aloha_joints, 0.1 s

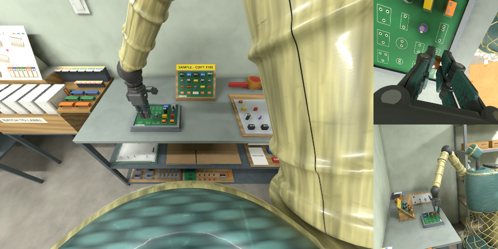R joints 146 -14 36 104 -14 -42 142, 611 169 88, 0 -1 -100, -100 7 0, 13. Torso joints 510. Base. Camera 128 -6 554, 65 -5 -76, -7 -100 0
[2.551, -0.241, 0.621, 1.821, -0.252, -0.732, 2.476, 0.12, 0.510, 0.000, 0.000, 0.000]

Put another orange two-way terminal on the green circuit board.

[2.538, -0.238, 0.622, 1.821, -0.269, -0.725, 2.489, 0.00, 0.510, 0.000, 0.000, 0.000]
